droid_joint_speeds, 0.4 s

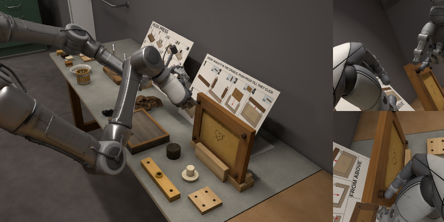R joints 36 8 -25 103 -11 -109 145, 709 -153 231, 74 29 -61, -4 -88 -47, 11, tips 15 31 135, 17 70 135, 7 47 80, -11 44 71. L joints 65 29 -96 55 42 53 50, 751 -30 196, 8 -86 -50, -29 46 -84, 9, tips 17 -33 122, 18 -69 124, 7 -47 80, -11 -43 71. Torso joints 830. Base. Camera 131 -954 791, 43 73 -53, 86 -51 0

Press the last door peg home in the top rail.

[-0.09, 0.00, -0.05, 0.24, -0.05, -0.16, -0.01, 0.90, 0.000, 0.000, 0.000, -0.001, 0.002, 0.000, 0.000, 0.000, 0.000, 0.000, 0.000, 0.000, 0.00, 0.02, 0.01, 0.04, 0.00, -0.02, -0.02, 0.91, 0.000, 0.000, 0.000, 0.000, 0.000, 0.000, 0.000, 0.000, 0.000, 0.000, 0.000, 0.000, 0.000, 0.001, 0.000, 0.002]
